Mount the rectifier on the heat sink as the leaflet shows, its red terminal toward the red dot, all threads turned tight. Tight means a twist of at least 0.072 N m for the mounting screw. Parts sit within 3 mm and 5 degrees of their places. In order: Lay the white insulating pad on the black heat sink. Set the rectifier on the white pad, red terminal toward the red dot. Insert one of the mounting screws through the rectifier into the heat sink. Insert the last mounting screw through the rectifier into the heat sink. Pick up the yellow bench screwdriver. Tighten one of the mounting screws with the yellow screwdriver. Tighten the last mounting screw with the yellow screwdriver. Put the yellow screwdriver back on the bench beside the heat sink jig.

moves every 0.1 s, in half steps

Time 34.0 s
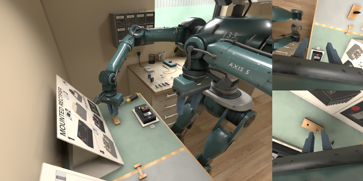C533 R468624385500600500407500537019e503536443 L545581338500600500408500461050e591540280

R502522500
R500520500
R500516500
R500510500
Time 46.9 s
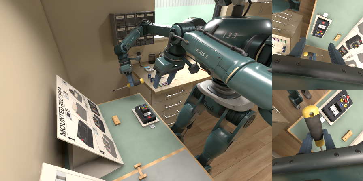C533 R495602423527591468483472406030e518533502 L528573375481594529414498449062e572541292

R519450493493558461500e518492521 L454478596525490516500
R521452492498554454500 L454478596525490514500
R521454492499550451500 L454478596525490514500
R523456492500548453500 L454478594523490516500
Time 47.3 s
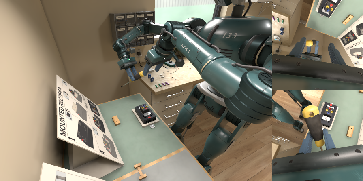C533 R499592421539580454443482420030e521533506 L519569394470586542418499443062e562542303

R521458492501544457500 L455482587521492515500
R515468495500532467500 L460496572516494511500
R509480496500520480500 L467512555512494508500
R504490497500510490500 L474526539
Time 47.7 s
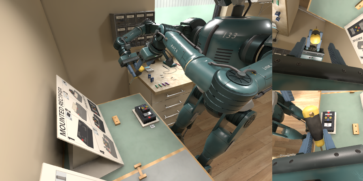C533 R503585420544569443421500438030e524534509 L510568411461577550421500439062e556545314

L480532526502500502500
L486526515
L492516510
hold
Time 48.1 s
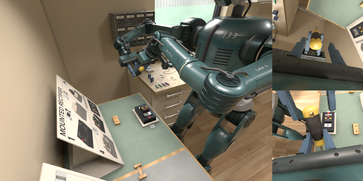C533 R503585420544569442421500439030e524534509 L507573414461577551421500439062e554548317

hold
L500500500
hold
L500502500500500500488
L500502502
L499506506
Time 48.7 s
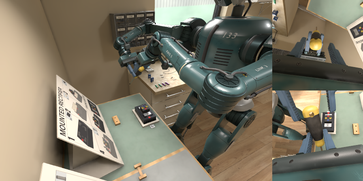C533 R503585420544569443421500439030e524534509 L507574415461577551421500439062e554548318

L498512511
L496516513500498500500
L492518514e496502511
L492518512e496500511
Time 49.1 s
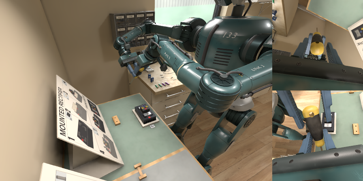C533 R503585420544569443421500439030e524533509 L506577418460577550422500438050e553550320

L494514509
L495510507
hold
hold
L500500500500500500460
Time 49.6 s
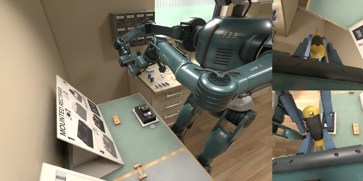C533 R503585420544569443421500439030e524533509 L505579419460577550421500438050e553550322

L500500500500500500460
L500500500500500500460
L500500500500500500460
hold
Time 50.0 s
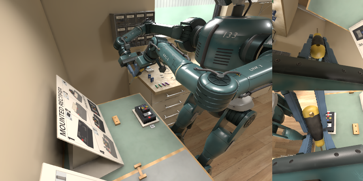C533 R503585420544569442421500439030e524533509 L505579419460577551421500438032e553550322

hold
L500500498
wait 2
R502500502500500500523
hold
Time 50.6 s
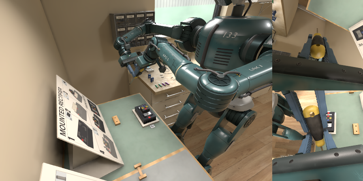C533 R503585420544569443421500439037e524533509 L505579419460577550421500438032e553550321

R500500500
hold
hold
hold
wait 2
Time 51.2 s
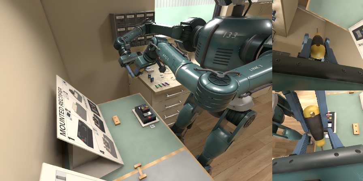C533 R503585420544569442421500439053e524533509 L505579419460577550421500438032e553550321

R495492507 L503498491501488494500
R489482516 L504496479501474484500
R479466528 L507494462503454469500
R470454538 L511492449504436457500
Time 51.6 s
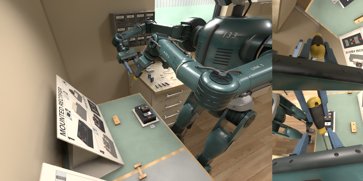C533 R500581423544569442421500439053e525533511 L506578414461582543436510424032e553549321

R467450542 L512490443505428450500
R469452540 L514490443505424448500e499478496
R477464529e502488500 L516488440504420453500
R485478519 L516486440501418457500
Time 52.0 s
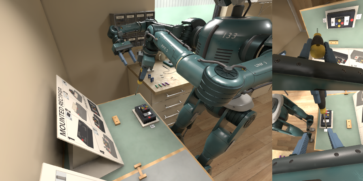C533 R493570432544569442421500439053e527531512 L509576399477594525505527404032e553545320

R493490507 L516488440493416463500
L516490440490414467500
R500500500e500502500 L516488442488412470500e500470498
L516490444487418472500e503452495
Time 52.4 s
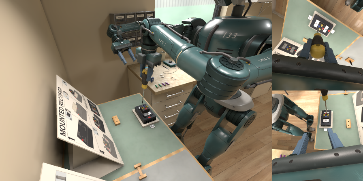C533 R493569433544569442421500439053e527531512 L513573386492599506568510427032e553539319

L513500457488434478500e507448493
L509512470493454485500e506472491
L503518485497476492500e503494495
L501518496
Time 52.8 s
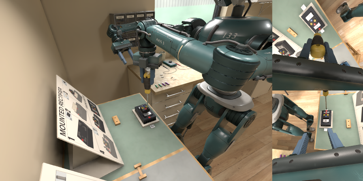C533 R493570433544569442421500439053e527531512 L514576381501600500587499450032e554533318

hold
L500502500
hold
hold
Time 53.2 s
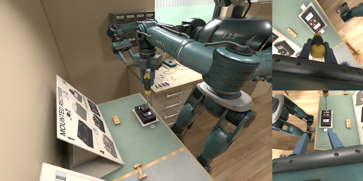C533 R493569433544569442421500439053e527531512 L515577381501600500587499450032e554533318

L500504502500496500500
L500508502500492500500
L500514500500488500500
L500518500500484500500
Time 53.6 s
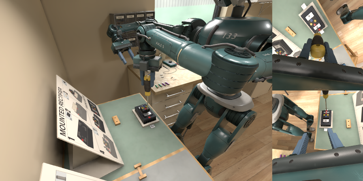C533 R493570433544569442421500439053e527531512 L515579381501600500590499457032e554534318

L500518500500488500500
L500516500500492500500
L500512500
L500510500
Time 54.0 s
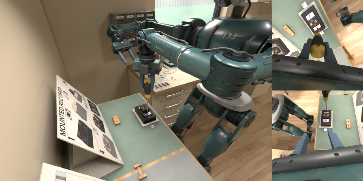C533 R493570433544569442421500439053e527531512 L515582381501600500592499461032e554536317

L500506500
L500504500
hold
L500504500500500500500
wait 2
R500500500 L498504500500544500500
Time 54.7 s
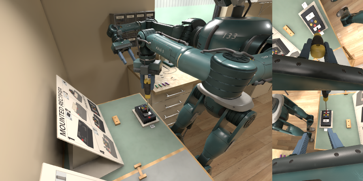C533 R493569433544569442421500439053e527531512 L515583381501600500590499457032e554537317

L498504500500588500500
L498504500500604500500e498500502
L498504500500604500500
L500504502500606500500
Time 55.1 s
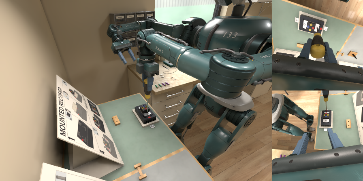C533 R493569433544569442421500439053e527531512 L514583381501600500535499406032e554537318

L500504502500604500500
L500504502500604500500
L500504500500604500500e500498500
L500504500500604500500
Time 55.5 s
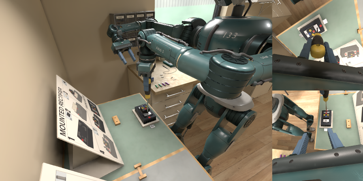C533 R493570433544569442421500439053e527531512 L514583381500600500457500410032e554537318

L500504500500604500500
L500504502498606500500
L500504502498606500500
L500504500500604500500e498498502
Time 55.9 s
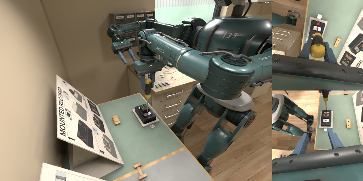C533 R493569433544569442421500439053e527531512 L515583382499600500405499468032e554538318

L500504500500604500500
L500504500500604500500
L500504500498604500500
L500504500498604500500
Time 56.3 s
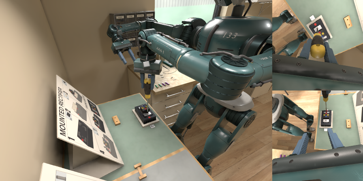C533 R493569433544569442421500439053e527531512 L515583382499600500411499545032e554538317

L500504498500604500500e500500500
L500504498500604500500
L502504498500604500500
L502504498500604500500e501502496
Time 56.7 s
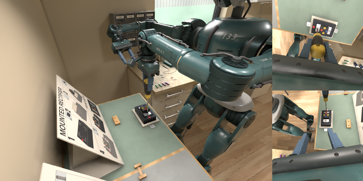C533 R493569433544569442421500439053e527532512 L515583381500600501470499595032e554539317

L500504498500604500500
L500504500500604500500
L500504500500598500500
L500504500500560500500
